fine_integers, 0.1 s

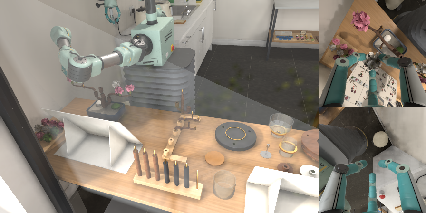R 365 -153 1179, 0 0 -100, 40 -92 0, 33, tips 0 -24 146, 21 12 146, -21 12 146. L 362 373 1022, 5 -7 -100, -35 -94 4, 33, tips 0 25 146, 22 -13 146, -21 -12 146. Base. Camera -484 1294 1577, 30 -77 -57, -95 -32 -8
36467,-15271,117935,-30734,-6352,8,3283,0,-2416,14640,2113,1232,14644,-2146,1208,14622,36233,37304,102225,30344,-5477,960,3346,0,2464,14608,2221,-1254,14635,-2074,-1216,14585,0,0,0

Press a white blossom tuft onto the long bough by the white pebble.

36472,-15275,117928,-30730,-6349,19,3305,0,-2408,14637,2119,1242,14639,-2177,1228,14622,35413,35033,103175,29588,-7774,969,1869,0,753,13855,104,210,13439,-98,-45,13530,2,2,0
